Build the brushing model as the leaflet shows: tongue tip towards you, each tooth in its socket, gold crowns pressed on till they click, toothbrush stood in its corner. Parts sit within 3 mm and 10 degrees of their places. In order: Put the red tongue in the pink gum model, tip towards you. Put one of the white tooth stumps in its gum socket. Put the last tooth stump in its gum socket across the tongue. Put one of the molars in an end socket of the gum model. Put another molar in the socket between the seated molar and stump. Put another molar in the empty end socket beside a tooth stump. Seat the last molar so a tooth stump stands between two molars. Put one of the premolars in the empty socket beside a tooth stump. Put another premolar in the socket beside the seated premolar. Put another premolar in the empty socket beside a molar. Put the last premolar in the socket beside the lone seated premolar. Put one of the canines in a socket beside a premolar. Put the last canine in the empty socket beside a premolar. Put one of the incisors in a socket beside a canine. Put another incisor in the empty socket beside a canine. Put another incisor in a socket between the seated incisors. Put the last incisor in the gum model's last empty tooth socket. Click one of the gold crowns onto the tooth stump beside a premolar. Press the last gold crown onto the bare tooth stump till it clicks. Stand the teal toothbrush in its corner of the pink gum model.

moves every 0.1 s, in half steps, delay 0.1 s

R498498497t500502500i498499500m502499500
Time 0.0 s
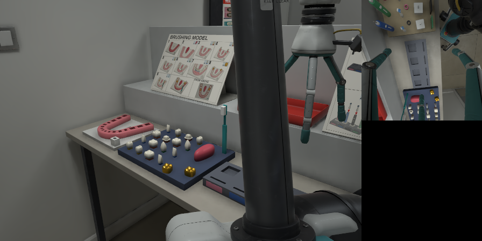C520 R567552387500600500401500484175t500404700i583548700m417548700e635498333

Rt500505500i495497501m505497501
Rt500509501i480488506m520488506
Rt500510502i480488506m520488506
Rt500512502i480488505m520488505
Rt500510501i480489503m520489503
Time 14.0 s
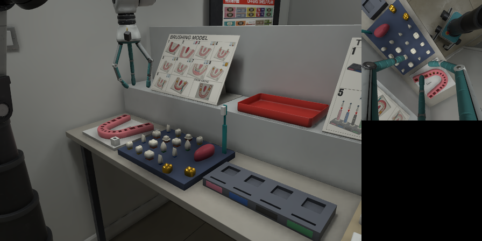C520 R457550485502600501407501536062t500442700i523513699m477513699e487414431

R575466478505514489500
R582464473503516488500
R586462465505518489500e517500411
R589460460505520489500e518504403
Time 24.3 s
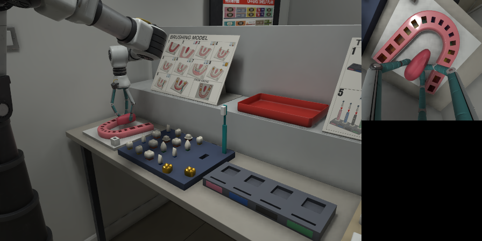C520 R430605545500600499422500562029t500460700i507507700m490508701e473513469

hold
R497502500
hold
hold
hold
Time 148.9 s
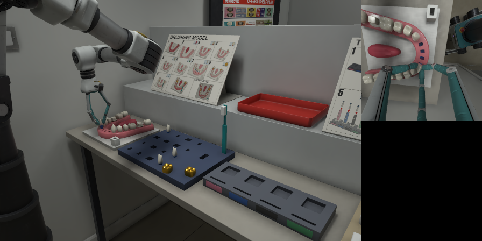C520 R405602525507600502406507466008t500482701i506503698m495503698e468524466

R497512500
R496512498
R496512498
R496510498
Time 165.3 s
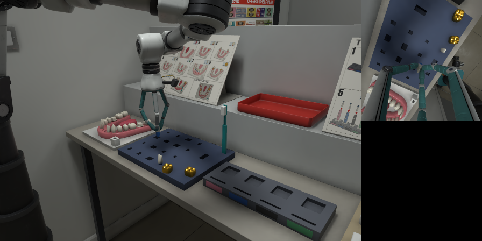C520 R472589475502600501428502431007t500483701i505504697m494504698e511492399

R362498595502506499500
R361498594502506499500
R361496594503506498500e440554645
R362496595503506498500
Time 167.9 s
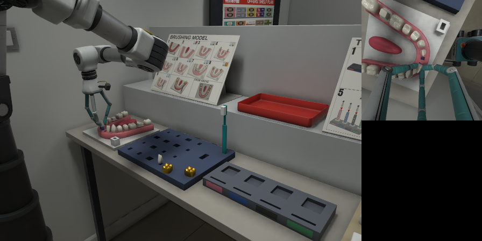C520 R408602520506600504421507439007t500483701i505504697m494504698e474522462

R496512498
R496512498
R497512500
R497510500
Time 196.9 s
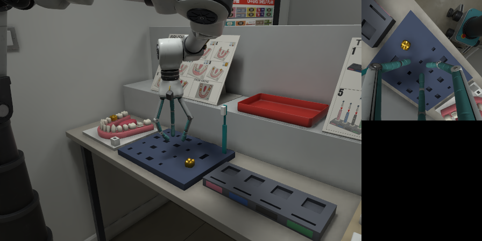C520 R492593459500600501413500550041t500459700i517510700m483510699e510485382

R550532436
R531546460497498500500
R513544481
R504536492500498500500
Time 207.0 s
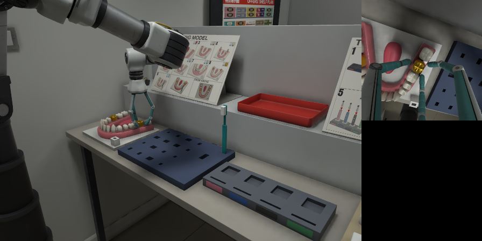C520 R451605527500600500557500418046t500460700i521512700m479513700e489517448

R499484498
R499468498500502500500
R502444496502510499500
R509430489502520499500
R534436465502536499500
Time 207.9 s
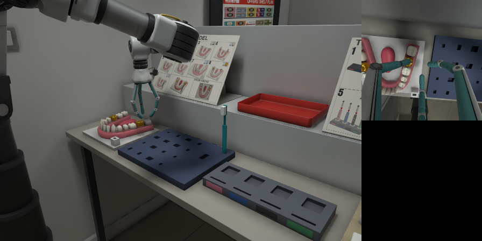C520 R460592519501600502533501406046t500460700i521512700m479513700e498511438

R614504398502566499500
R614504398503566498500
R615504397503566498500
R614504395504566499500
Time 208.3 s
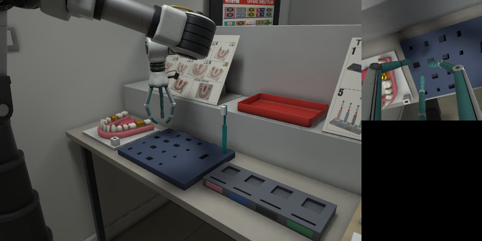C520 R480593502502600503495503400046t500460700i521512700m479513700e506506417

R614504395504566499500
R615504397504566499500
R615502399504564499500
R615502407504558499500
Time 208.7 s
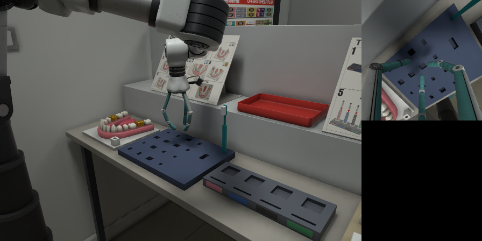C520 R500595485503600504458505409046t500460700i521512700m479513700e510497398

R614502415503550500500
R608500434503534500500
R601498452
R586496469
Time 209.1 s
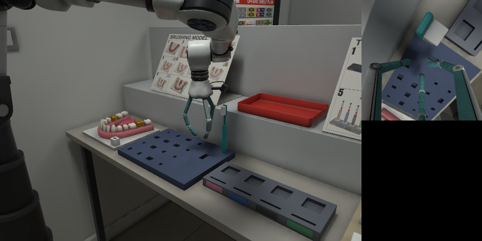C520 R519595471504600505433506426046t500460700i521512700m479513700e510487386

R572498477
R553498484
R536496489
R520496493
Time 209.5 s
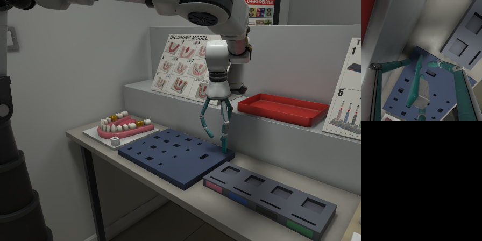C520 R533595467504600505431507428046t500460700i521512700m479513700e510485384

R508496497
hold
hold
hold
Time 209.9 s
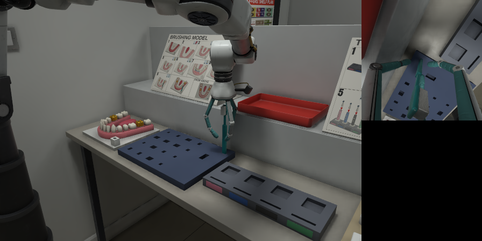C520 R536595466505600505431507428046t500460700i521512700m479513700e510485384

Rt500504501i493496499m506496499
hold
Rt500504501m506496499
Rt500505500i494496499m506496499
Rt500506500i494497499m506496499
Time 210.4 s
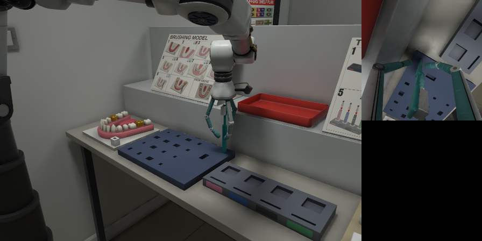C520 R536595466505600505431507428034t500464701i515508699m485509699e510485384

Rt500506500i494497499m506497499
Rt500506500i494497499m506497499
Rt500506500i494496499m506497499
Rt500506500i494496499m505496499
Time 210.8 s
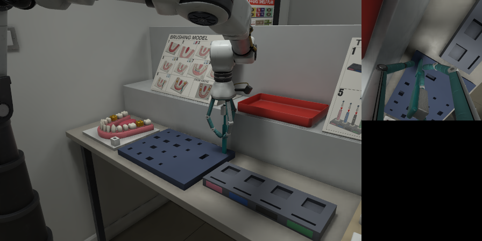C520 R536595466505600505431507428017t500472701i507504698m493505697e510485384

Rt500506500i494496499m505496499
Rt500506500m505497499
Rt500506500
Rt500507499
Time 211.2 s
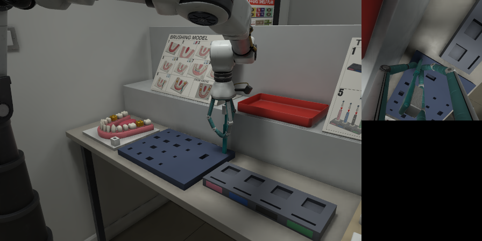C520 R536595466505600505431507428007t500480701i504501698m495501698e510485384

Rt500508498i496499498
Rt500509498
Rt500509497
Rt500509497
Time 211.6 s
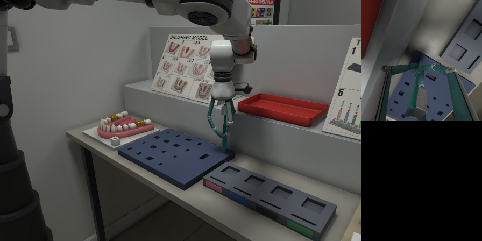C520 R536595466505600505431507428006t500484700i505503698m495503698e510485384

Rt500509497
Ri493495497m506495497
R497496500t500508498i493494496m507493496
R497486500i493493496
R497470500t500507499m507493497
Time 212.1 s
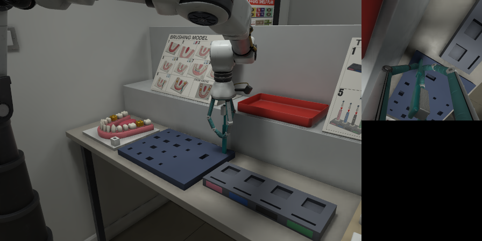C520 R536595466505600505431507428005t500485700i505504698m495504698e510485384

R494446499t500507499
R490426500
R458424511t500509498i493494497
R422436519t500510497
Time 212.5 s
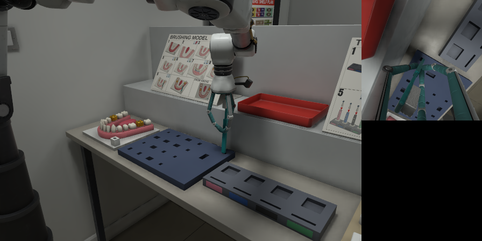C520 R535588466505600505431507428005t500484701i505502697m496502698e510482382

R404458525
R429478517
Rt500510497
R487496502
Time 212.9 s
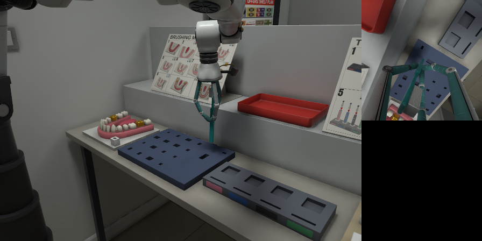C520 R524581469505600505431507428005t500484701i505502698m496503698e510480381

hold
hold
R484496502
R470496507
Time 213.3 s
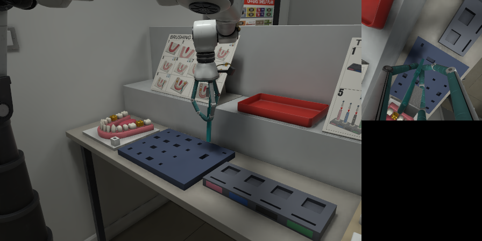C520 R522580470505600505431507428005t500484701i505502698m496503698e510480382

R448496513
R427496518502502499500
R400496526
R381496530502502499500
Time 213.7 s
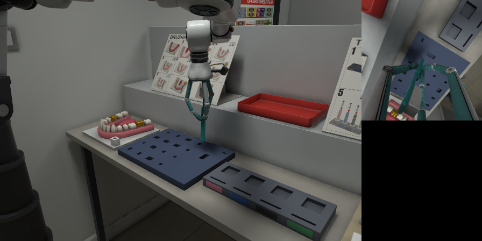C520 R515580472505600505431507428005t500484701i505502698m496503698e511482383

R367498535502502499500
R363498535
R359498538502502499500
R358496536
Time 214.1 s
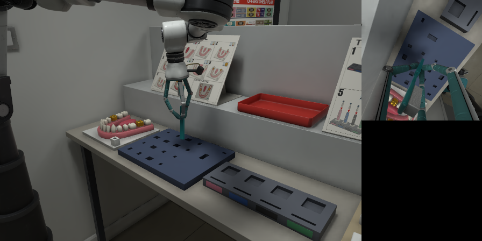C520 R495580477506600506430509429005t500484701i505502698m496503698e511488389

R358496536502502499500
R358496536
R359496538503502498500e480566591
R359498538e473566599
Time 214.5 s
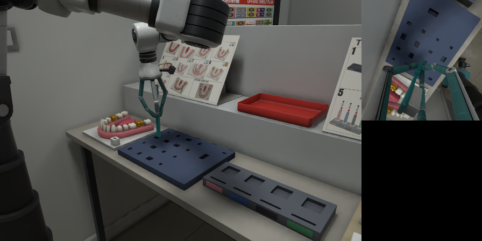C520 R472580483506600507429510430005t500484701i505502698m496503698e509500401

R359498538
R360498535500502497500
R369496534
R378498529502502499500
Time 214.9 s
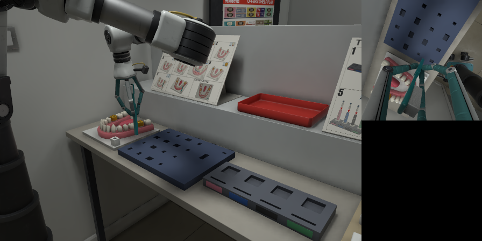C520 R449580490508599508429511430005t500484701i505502698m496503698e503512420

R400504526
R420514519502502499500
R449522512
R472524506502500499500
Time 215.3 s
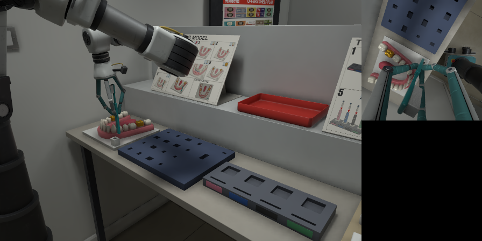C520 R431581495509599509428512431005t500484701i505502698m496503698e494521434

hold
R496508498
hold
hold
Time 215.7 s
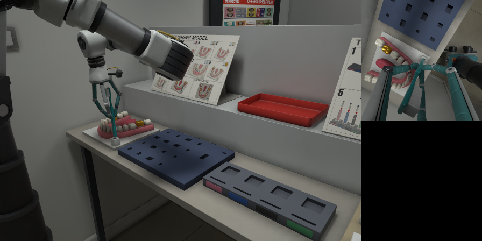C520 R428585495509599509428513431005t500484701i505502698m496503698e492523436

hold
R496498498
R494500499
R492502499
R493504497
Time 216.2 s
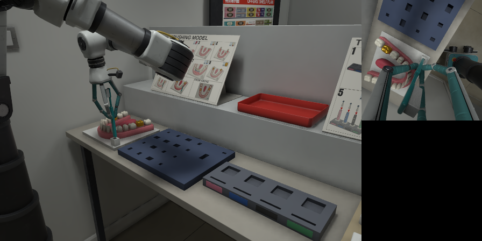C520 R428585495509599509428513431005t500484701i505502698m496503698e492523436

R494506499
R497506500
R497506500
R499508498
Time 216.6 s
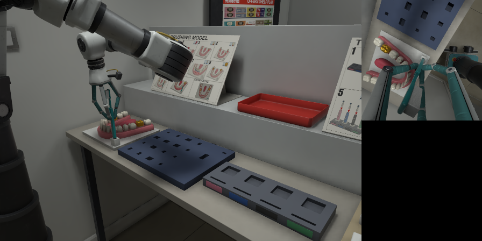C520 R427586495509599509428513431005t500484701i505502698m496503698e491524436

R498510497
R499512498498500501500
R497512500
R497512500500500503500
